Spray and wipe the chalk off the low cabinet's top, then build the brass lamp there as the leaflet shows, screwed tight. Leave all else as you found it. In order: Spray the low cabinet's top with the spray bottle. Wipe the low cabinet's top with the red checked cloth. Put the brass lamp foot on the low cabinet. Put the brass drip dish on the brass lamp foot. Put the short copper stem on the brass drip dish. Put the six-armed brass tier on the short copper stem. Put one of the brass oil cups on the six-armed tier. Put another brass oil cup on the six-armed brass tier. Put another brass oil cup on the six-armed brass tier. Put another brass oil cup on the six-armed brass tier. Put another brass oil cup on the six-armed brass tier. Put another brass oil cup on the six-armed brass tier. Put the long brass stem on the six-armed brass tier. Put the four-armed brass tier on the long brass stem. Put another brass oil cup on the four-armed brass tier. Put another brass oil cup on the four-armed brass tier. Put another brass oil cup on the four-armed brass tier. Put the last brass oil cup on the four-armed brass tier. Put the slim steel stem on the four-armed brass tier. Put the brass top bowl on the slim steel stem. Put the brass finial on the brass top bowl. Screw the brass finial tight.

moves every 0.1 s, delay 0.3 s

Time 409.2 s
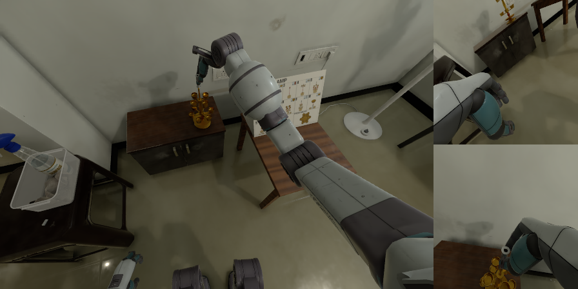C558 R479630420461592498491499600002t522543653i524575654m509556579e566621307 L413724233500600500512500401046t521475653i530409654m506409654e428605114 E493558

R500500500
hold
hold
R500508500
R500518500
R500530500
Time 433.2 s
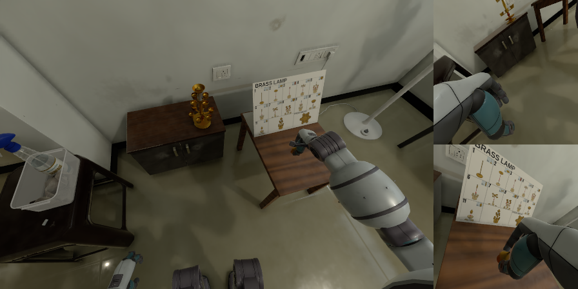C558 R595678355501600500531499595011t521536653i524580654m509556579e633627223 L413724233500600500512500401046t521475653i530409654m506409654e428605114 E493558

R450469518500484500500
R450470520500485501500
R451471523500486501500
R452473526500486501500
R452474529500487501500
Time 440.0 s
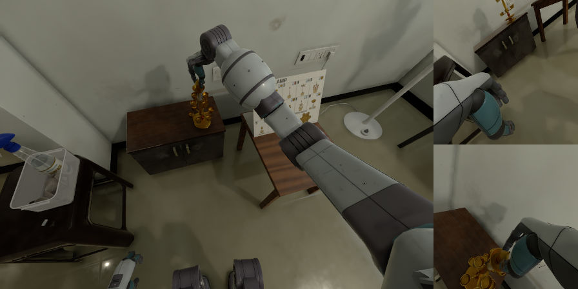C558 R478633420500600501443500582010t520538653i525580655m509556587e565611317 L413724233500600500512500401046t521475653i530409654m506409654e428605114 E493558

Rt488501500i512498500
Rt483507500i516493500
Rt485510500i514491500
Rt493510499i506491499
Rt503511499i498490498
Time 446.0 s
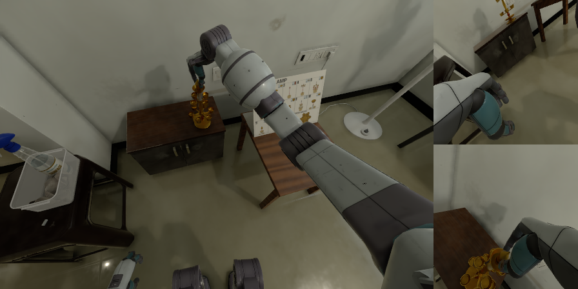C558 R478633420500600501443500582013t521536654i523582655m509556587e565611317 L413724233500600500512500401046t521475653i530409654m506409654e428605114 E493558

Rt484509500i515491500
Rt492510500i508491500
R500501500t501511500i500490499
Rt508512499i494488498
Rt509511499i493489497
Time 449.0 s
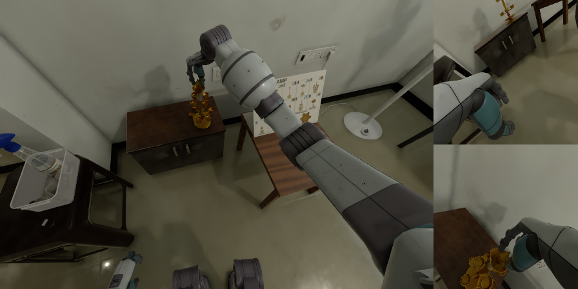C558 R478633420500600501443500582000t508545653i539573655m509556587e565611317 L413724233500600500512500401046t521475653i530409654m506409654e428605114 E493558

Rt513508497i493491497
Rt512510497i493490497
Rt510511497
Rt504498499i497501499
Rt502495499i499504499
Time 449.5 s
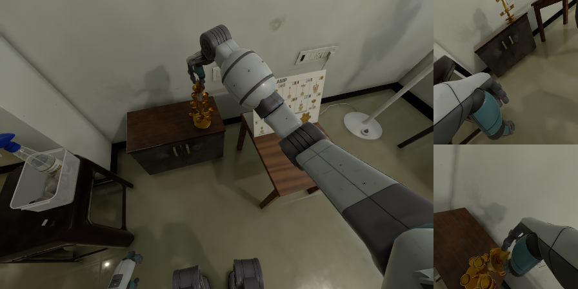C558 R478633420500600501443500582008t516539654i530579655m509556587e565611317 L413724233500600500512500401046t521475653i530409654m506409654e428605114 E493558

Rt500495500i500505500
R500500500t495497500i505502500
Rt488502500i512498500
Rt483507500i516493500
Rt484510500i514491500
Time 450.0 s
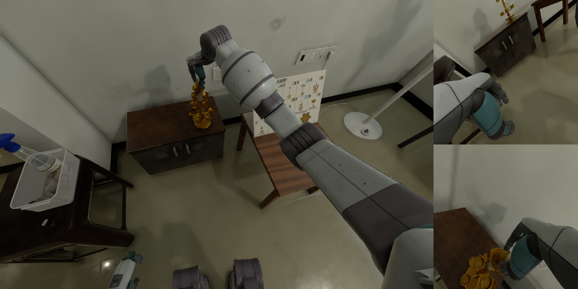C558 R478633420500600501443500582016t522534653i524584654m509556587e565611317 L413724233500600500512500401046t521475653i530409654m506409654e428605114 E493558

Rt493510500i506491500
Rt503511499i498490498
Rt510512499i494488497
Rt511507500i494491498
Ri495492498
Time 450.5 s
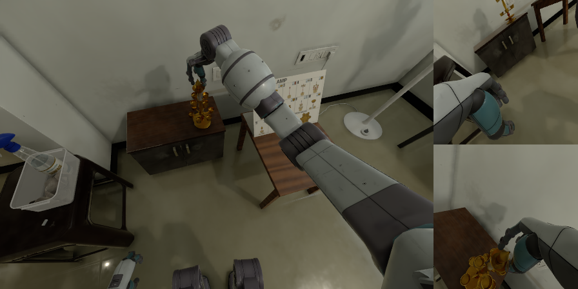C558 R478633420500600501443500582005t502541653i542576655m509556587e565611317 L413724233500600500512500401046t521475653i530409654m506409654e428605114 E493558

Rt510505499i494493497
Rt511505499i494493497
Rt513505498i493493496
Rt513506497i492493496
Rt513507497i492492496
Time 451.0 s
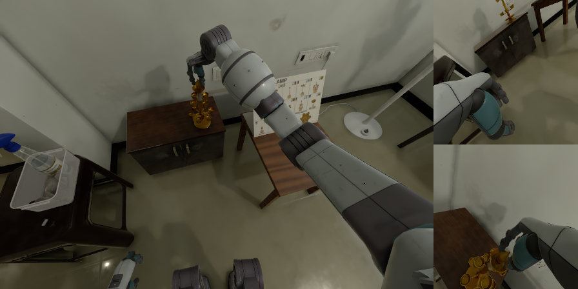C558 R478633420500600501443500582000t507545653i538574655m509556587e565611317 L413724233500600500512500401046t521475653i530409654m506409654e428605114 E493558

Rt512509497i493490497
Rt510510497i495489497
Rt504499500i496501500
Rt502497500i499503500
Rt501495500i501505500
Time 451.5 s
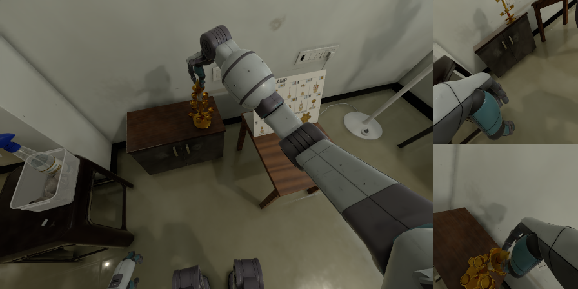C558 R478633420500600501443500582009t518538653i527580655m509556587e565611316 L413724233500600500512500401046t521475653i530409654m506409654e428605114 E493558

Rt498496500i504503500
Rt490499500i509500500
Rt484505500i514495500
Rt483509500i515491500
Rt490510499i510491499
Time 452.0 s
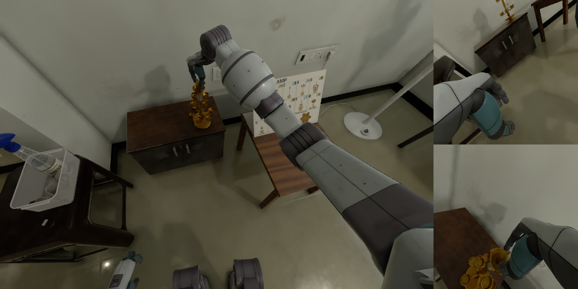C558 R478633420500600501443500582017t522533653i525585655m509556587e565611317 L413724233500600500512500401046t521475653i530409654m506409654e428605114 E493558

Rt500511499i502490499
Rt507512499i495489498
Rt510512499i493488497
Rt509506500i494492498
Rt510505499i495493497
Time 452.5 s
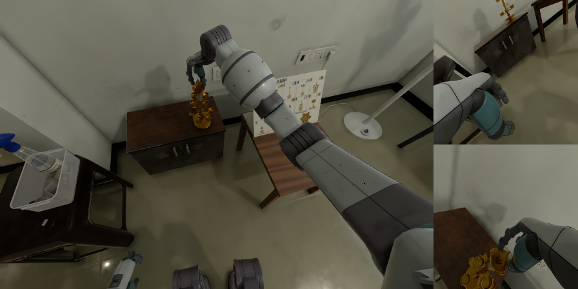C558 R478633420500600501443500582002t503543653i542574654m509556587e565611317 L413724233500600500512500401046t521475653i530409654m506409654e428605114 E493558

Rt511505499i494494497
Rt512505498i493493496
Rt512506498i492493497
Rt513507498i492492497
Rt513509497i493491497
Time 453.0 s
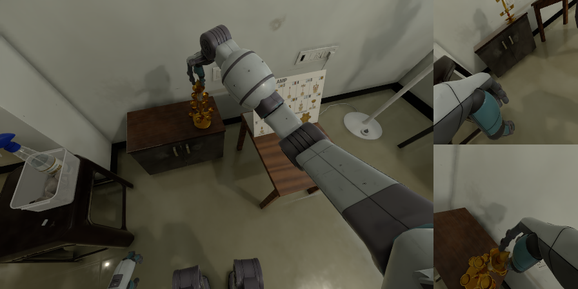C558 R478633420500600501443500582001t508544653i538574655m509556587e565611317 L413724233500600500512500401046t521475653i530409654m506409654e428605114 E493558

Rt512510497i494490497
Rt510511497
Rt503498500i497502500
Rt501495500i500505500
Rt499495499
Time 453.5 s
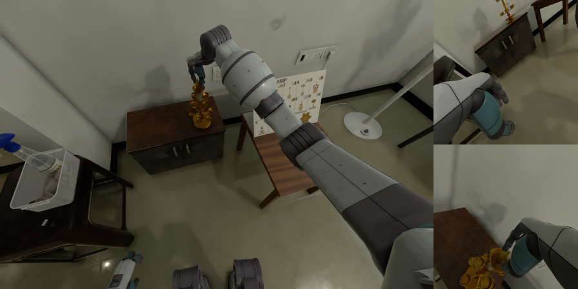C558 R478633420500600501443500582010t519538653i526580655m509556587e565611317 L413724233500600500512500401046t521475653i530409654m506409654e428605114 E493558

Rt493498499i507502499
Rt486503500i513497500
Rt483508500i517492500
Rt487510500i513491500
Rt496510500i505491499
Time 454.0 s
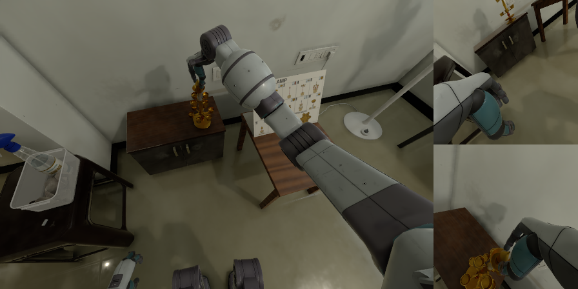C558 R478633420500600501443500582017t520533653i525585655m509556587e565611317 L413724233500600500512500401046t521475653i530409654m506409654e428605114 E493558

Rt505511499i497490498
Rt509512499i493488497
Rt510506500i494492498
R500500500t509505500
Rt510505499i494493497
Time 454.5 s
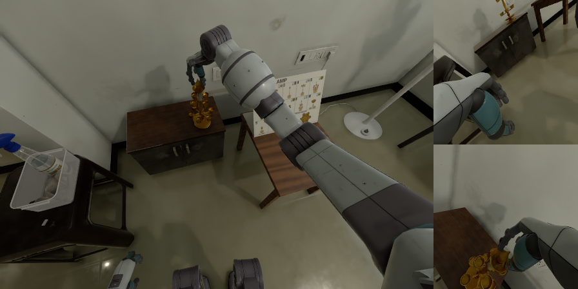C558 R478633420500600501443500582000t505545653i541573654m509556587e565611317 L413724233500600500512500401046t521475653i530409654m506409654e428605114 E493558

Rt511505498i493493497
Rt512506498i492493497
Rt513507497i492493496
Rt513508497i493492496
Rt513510497i494491497
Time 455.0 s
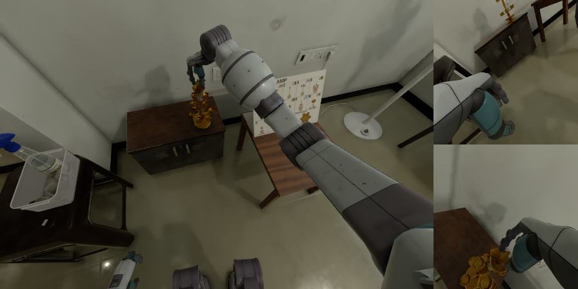C558 R478633420500600501443500582003t509543653i536575655m509556587e565611317 L413724233500600500512500401046t521475653i530409654m506409654e428605114 E493558

Ri496489497
Rt504499500i496501500
Rt502496500i499503500
Rt501495500i500505500
Rt497497500i505503500
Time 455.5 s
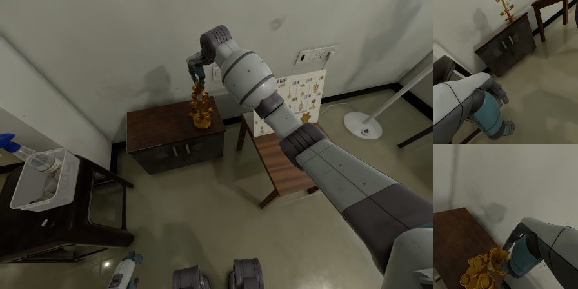C558 R479633420500600501443500582010t520538653i525580655m509556587e565611316 L413724233500600500512500401046t521475653i530409654m506409654e428605114 E493558

Rt489500500i511499500
Rt483506500i515494500
Rt484509500i515491500
Rt492510499i508491499
Rt502511499i500490498
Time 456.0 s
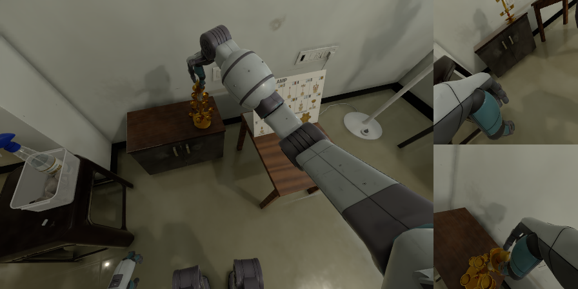C558 R478633420500600501443500582017t518533653i529585655m509556587e565611317 L413724233500600500512500401046t521475653i530409654m506409654e428605114 E493558

Rt508512499i494488498
Rt509511499i493489497
Rt509506500i494493498
R500501500t510505499
Rt512505499i494494497
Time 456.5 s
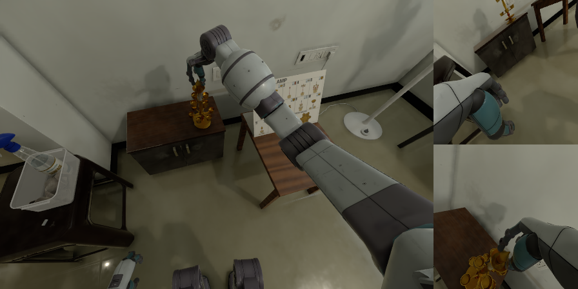C558 R478633420500600501443500582000t506546653i541572654m509556587e565611317 L413724233500600500512500401046t521475653i530409654m506409654e428605114 E493558

Rt512506498i493494497
Rt513506498i492493497
Rt513507497i493492497
Rt512509497i493491497
Rt511510497i495490497
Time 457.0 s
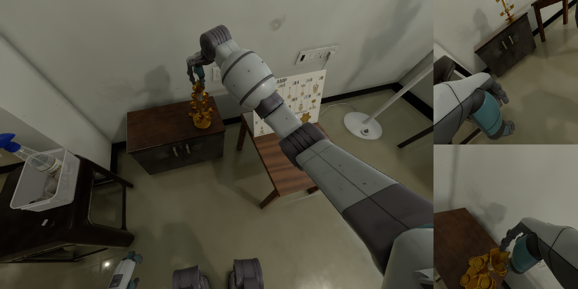C558 R478633420500600501443500582003t510542653i535576655m509556587e565611317 L413724233500600500512500401046t521475653i530409654m506409654e428605114 E493558

Rt509512497i497490497
Rt503498500i498503500
Rt501495500i499505500
Rt499495500i502505500
Rt492498500i508501500
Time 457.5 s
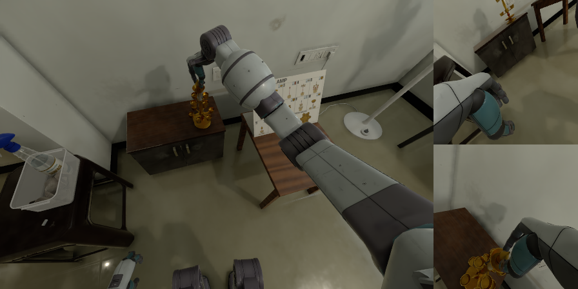C558 R478633420500600501443500582010t521537654i524580655m509556587e565611317 L413724233500600500512500401046t521475653i530409654m506409654e428605114 E493558

Rt485504500i514496500
Rt483509499i516492499
Rt488510499i511491499
Rt498510499i503491499
Rt506511499i496489498
